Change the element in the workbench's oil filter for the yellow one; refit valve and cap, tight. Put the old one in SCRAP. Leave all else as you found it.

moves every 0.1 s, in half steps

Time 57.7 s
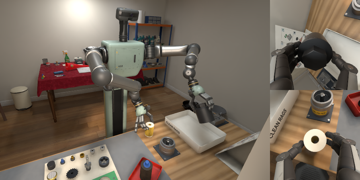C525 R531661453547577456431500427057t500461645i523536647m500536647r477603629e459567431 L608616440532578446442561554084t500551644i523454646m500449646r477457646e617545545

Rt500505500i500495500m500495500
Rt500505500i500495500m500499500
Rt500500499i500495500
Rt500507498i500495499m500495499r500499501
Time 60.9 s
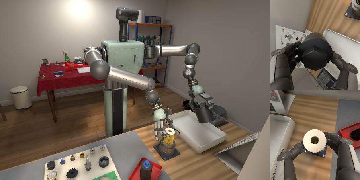C525 R555645418543578454427500432049t500467644i523530646m500533646r477580645e458558430 L608616441532578446442561554084t500551644i523454646m500449646r477457646e617545545

R496542501
R496540501
R495536503
R497530504
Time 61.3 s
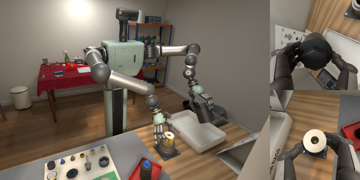C525 R555652418543578454427501432049t500467644i523530646m500533646r477580645e458562431 L608616440532578446442561554084t500551644i523454646m500449646r477457646e617545545

R495528503
R495528503
R495526503
hold
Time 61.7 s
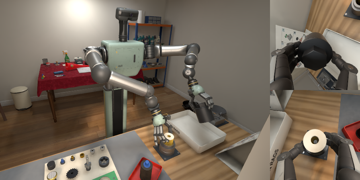C525 R555654418544577454427501432049t500467644i523530646m500534646r477580645e459563431 L608616441532578446442561553084t500551644i523454646m500449646r477457646e617545545

hold
hold
R493514503t500529490i500477493m500475494r500499500
R493504503t500510498i500492499m500491499
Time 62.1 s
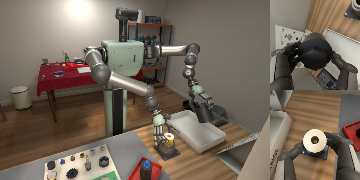C525 R555654418544577454427501432049t500467644i523531646m500534646r477579645e459563431 L608616440532578446442561554084t500551644i523454646m500449646r477457646e617545544

R495502503t500499500i500500501m500500501r500501500
R495504503i500501500m500501500r500501500
hold
R495498503t500499500i500500499m500500499
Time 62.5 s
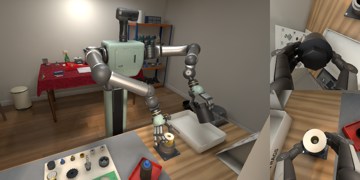C525 R555655418543578455427501432053t500464644i523533647m500536647r477580645e459563431 L608616440532578446442561554084t500551644i523454646m500449646r477457646e617545545

R496476501t500498500i500502500m500502500
R494452499t500494500i500508500m500506500r500507496
R483436484500504500500t500491500i500510500m500508500r500512493
R467434463498506500500t500491501i500508500m500505500r500513492
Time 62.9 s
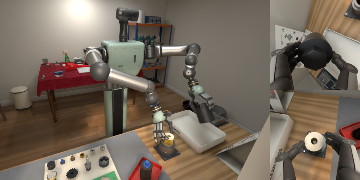C525 R554646417542578454426500433062t500460644i523538647m500540646r477585642e457558430 L608616440532578446442561554084t500551644i523454646m500449646r477457646e617545545

R449460441498508500500t500495501i500504500m500502500r500513491
R438486424498510498500t500499501i500501500r500511492
R433500417498512498500r500510492e444494487
R433500417496512497500
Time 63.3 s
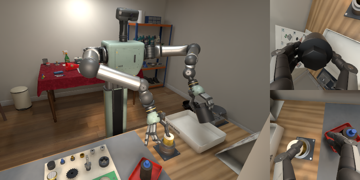C525 R541641401539577450421500438069t500456645i523542647m500542646r477600632e444554427 L608616440532578446442561554084t500551644i523454646m500449646r477457646e617545545

R435500420496510499500
R435500420496510499500r500503498
R436498422496510497500
R441498429498510498500r500502498
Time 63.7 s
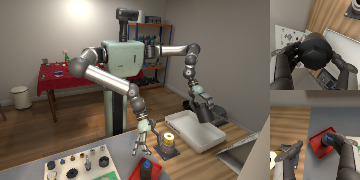C525 R528642383536576445417500444068t500456645i523542647m500542646r477602630e432554426 L608616440532578446442561554084t500551644i523454646m500449646r477457646e617545545

R452500443498508498500
R469500463498506500500
R485500485
R495498497
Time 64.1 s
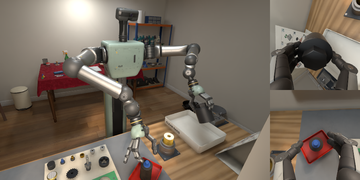C525 R520642374534575443414500448068t500456645i523542647m500542646r477603629e427554426 L608616440532578446442561554084t500551644i523454646m500449646r477457646e617545545

hold
hold
R498512502t500502500i500498500m500498500
R498526502t500505500i500495500m500495500
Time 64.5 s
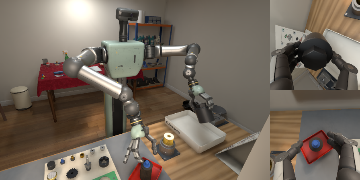C525 R520643374534575443414500448068t500456645i523542647m500542646r477603629e427555426 L608616440532578446442561554084t500551644i523454646m500449646r477457646e617545545

R498534502t500508500i500491500m500491500
R500534502t500511500i500489500m500489500
R498526500t500512500i500488500m500488500
R498520502t500512500i500489500m500488500
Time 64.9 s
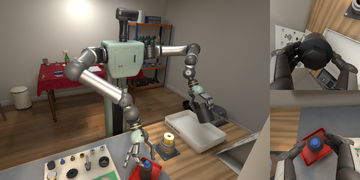C525 R520650374534575443414500448048t500465645i523532647m500532646r477603629e429559425 L608616440532578446442561554084t500551644i523454646m500449646r477457646e617545545

Rt500505499i500496500m500497500r500499501
Rt500517495i500487497m500487497r500495504
Rt500502500i500498500m500499500r500501500
Rt500505499i500496499m500496499r500501500
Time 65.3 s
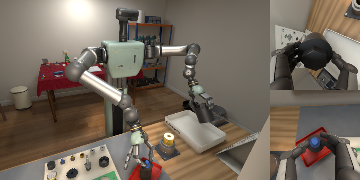C525 R520652374534575443414500448026t500478643i523521645m500521645r477600631e429560425 L608616440532578446442561554084t500551644i523454646m500449646r477457646e617545545

Rt500515495i500488497m500488497r500498502
Rt500498501i500502501m500501501r500501499
hold
R498498500m500508502r500504496
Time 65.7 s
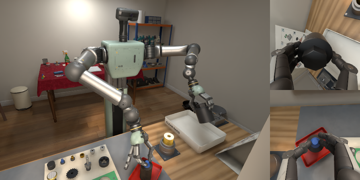C525 R520651374534575443414500448022t500480643i523520646m500520646r477599632e429560425 L608616440532578446442561554084t500551644i523454646m500449646r477457646e617545545

Rm500504501r500504496
Rr500503498
hold
Rr500504497
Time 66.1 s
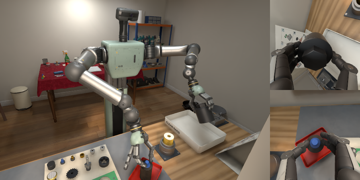C525 R520652374534575443414500448031t500475645i523523647m500524647r477601631e429560425 L608616440532578446442561554084t500551644i523454646m500449646r477457646e617545545

Rt500503500i500496500m500497500r500502498
Rt500505500i500495500m500495500
Ri500495500m500495500
Rt500505500i500495500m500495500
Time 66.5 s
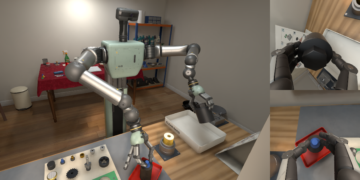C525 R520652374534575443414500448024t500478645i523520647m500520647r477601631e429560425 L608616440532578446442561554084t500551644i523454646m500449646r477457646e617545545

Rt500504500i500495500m500495500
Rt500504500m500495500
Rt500501500i500498500m500498500r500502498
Rt500505499i500496499m500496499r500499500
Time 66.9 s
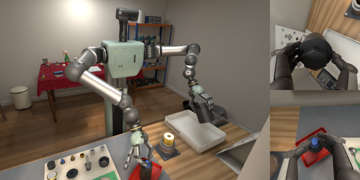C525 R520651374534575443414500448016t500482645i523515647m500516647r477600631e429560425 L608616440532578446442561554084t500551644i523454646m500449646r477457646e617545545

R500492502t500503499i500498499m500498499r500498502
R500482502i500498499m500497499r500498502
R500466502i500499500m500497499r500499501
R499450504m500496499
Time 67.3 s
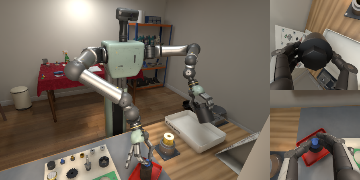C525 R521648374534575443414500448015t500483644i523513646m500516647r477597634e428558425 L608616440532578446442561554084t500551644i523454646m500449646r477457646e617545545

R512448521500498500500
R535462548500494500500
R551478569500490500500t500502500
R558488575500490500500
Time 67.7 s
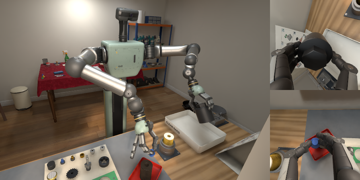C525 R528640383537575445417500445015t500483644i523513646m500516647r477596635e431554426 L608616440532578446442561554084t500551644i523454646m500449646r477457646e617545545

R560492577500490500500e555496503
R561492580500490500500t500504499i500499500r500499501e560494506
R560492579500490500500
R558494577500490500500i500498500m500495499
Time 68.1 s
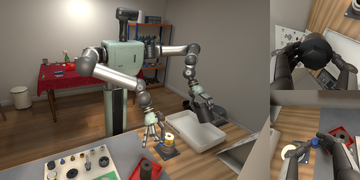C525 R541638400541575448421500439014t500484645i523512646m500516647r477596635e443553427 L608616440532578446442561554084t500551644i523454646m500449646r477457646e617544545

R556494575500490500500r500499501
R553492570500490500500m500494498
R543494560500492500500m500495498
R532494543500494500500
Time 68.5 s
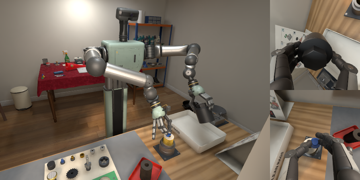C525 R553637414544575451426500433014t500484645i523511646m500516647r477595636e454553429 L608616440532578446442561554084t500551644i523454646m500449646r477457646e617544545

R517496526500496500500m500496499
Rt500502499i500501500r500501499
R498498502m500497499r500502498
Rt500501500r500503498
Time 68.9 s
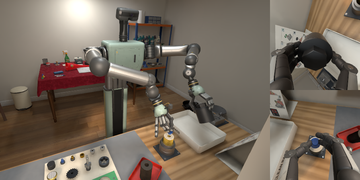C525 R556637418545575451427499432014t500484645i523511646m500516647r477594636e457553430 L608616440532578446442561554084t500551644i523454646m500449646r477457646e617544545

Ri500501500r500504496
R498502502t500503499i500499499m500495498r500504497
R495510503498500500500i500499500r500503498
R495516503498500502500r500502498
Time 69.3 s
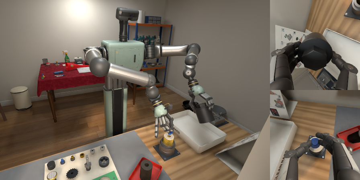C525 R556638418545575451427499432014t500483645i523511646m500515647r477596635e457554430 L608616440532578446442561554084t500551644i523454646m500449646r477457646e617544545

R495518503498500502500t500505499i500499500m500495499r500500499
R498516502t500505498m500494498r500498501
R498516502r500494504
R498514502t500503499m500495499r500494504
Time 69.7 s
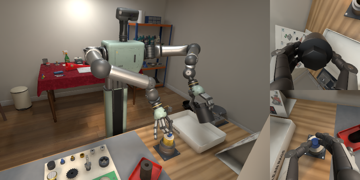C525 R556642418544575450427498432013t500484645i523510646m500516647r477594636e459556431 L608616440532578446442561554084t500551644i523454646m500449646r477457646e617544545

R496514501t500502500i500501500
R496510501t500501500m500496499r500499501
Rr500502499
Ri500501500r500504497
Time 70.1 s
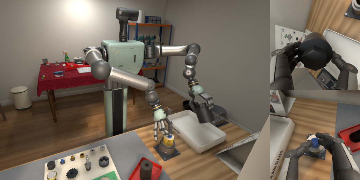C525 R556645418544575450427498432014t500484645i523511646m500516647r477591638e459557431 L608616440532578446442561554084t500551644i523454646m500449646r477457646e617544545

Rm500497499r500505497
Rt500501500r500505496
Rm500498499r500501499
R498496502t500501500m500499500r500496503
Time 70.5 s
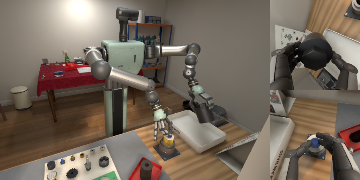C525 R556645418544575450427498432015t500483645i523512646m500516647r477595636e459557431 L608616440532578446442561554084t500551644i523454646m500449646r477457646e617544545

Rt500499500m500501500r500497502
Ri500501500m500501500r500498501
R498488502t500498500i500502500m500501500r500499500
R498470502m500502500r500498501
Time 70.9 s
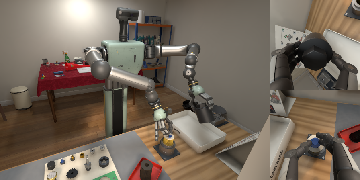C525 R556644418544575450427498432017t500482645i523512646m500517648r477587642e459557431 L608616440532578446442561554084t500551644i523454646m500449646r477457646e617544545

R496458501t500495500i500506500m500505500r500506496
R496460501t500492499i500510500m500507499r500510493
R498472500i500511500m500507499
R498486500r500514489
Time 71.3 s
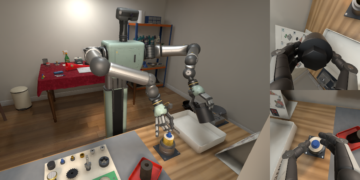C525 R556636418544574450427498432029t500476645i523520646m500523647r477590639e458553430 L608616440532578446442561554084t500551644i523454646m500449646r477457646e617544545

Rt500497500i500505501m500502500
hold
Rr500507494
Rr500504496
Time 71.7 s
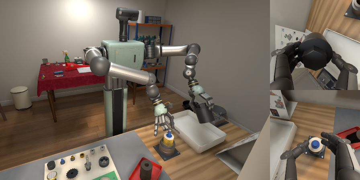C525 R556636418544575450427498432033t500474645i523525647m500525647r477600632e458552430 L608616440532578446442561554084t500551644i523454646m500449646r477457646e617544545

hold
hold
R496498501
hold
hold
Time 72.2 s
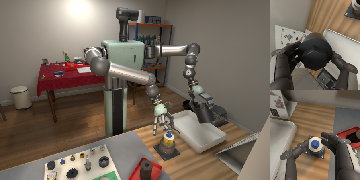C525 R556636418544575450427498432033t500474645i523525647m500525647r477602629e458552430 L608616440532578446442561554084t500551644i523454646m500449646r477457646e617544545

hold
R479494494500502500500t500496500i500503500m500503500 L479496494505498503500
R456490483500504500500t500493500i500506500m500507500 L458496483511498508500
R434486472500508498500t500490500i500510500m500510500 L436492471518496512500
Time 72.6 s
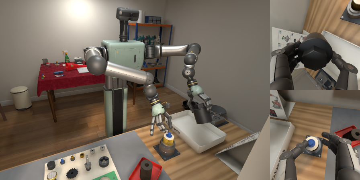C525 R550635415543574449425498433041t500470645i523529647m500529647r477602629e454552429 L603616438529582451439555556084t500551644i523454646m500449646r477457646e615543540

R419482465500510498500t500488500i500511500m500511500 L421494466524494515500
R410480461500510500500t500487500i500512500m500512500 L410492459525492517500e442478394
R408480461502510500500t500487500i500512500m500512500 L410494461527492518500e431476396
R412478462502512498500t500488500i500511500m500511500 L412492462527494518500e424476403
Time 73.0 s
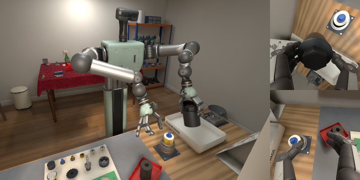C525 R531631406540575447420499440067t500457645i523542647m500542647r477602629e437549426 L583616429519593470429534562084t500551644i523454646m500449646r477457646e603538519

R412478462500512498500 L414492462527494518500e417480408
R412478462500510500500 L414492462527492518500e405476414
R412480462500510500500 L414496462525492519500e392470417
R415480465500512500500 L418496463523494517500e385478424
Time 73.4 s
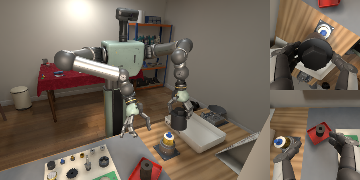C525 R512626397536574444416500446078t500451645i523547647m500547647r477602629e418546427 L564616421507599491423511562084t500551644i523454646m500449646r477457646e583532500

R425482469500510500500 L429498467522494515500e385494434
R444486476500508500500 L453510480514496511500e415504454
R462490484 L477518491505498505500
R483492494 L498514502
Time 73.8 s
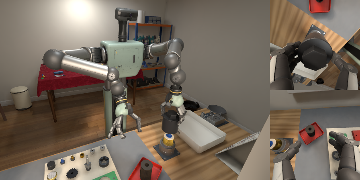C525 R500624392533574442413500450079t500451645i523547647m500547647r477602629e406546429 L554619417501600500421500561084t500551644i523454646m500449646r477457646e566532490

hold
R503498505500502500500
hold
R500498502500500500500 L497498504
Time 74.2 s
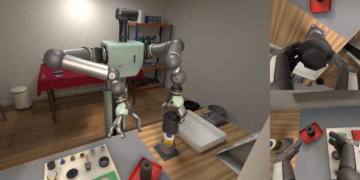C525 R500624392533575442413500451079t500451645i523547647m500547647r477602629e405546430 L555619417501600500421501561084t500551644i523454646m500449646r477457646e566532490

hold
hold
R501498504
hold
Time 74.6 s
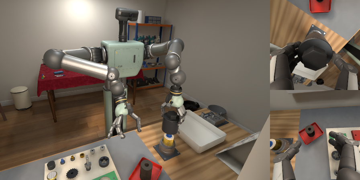C525 R500624392533575442413500451079t500451645i523547647m500547647r477602629e405546430 L555619417501600500421501561084t500551644i523454646m500449646r477457646e566532490

R501498504 L503498507
R503498505 L504498509
R505498505
R503498505
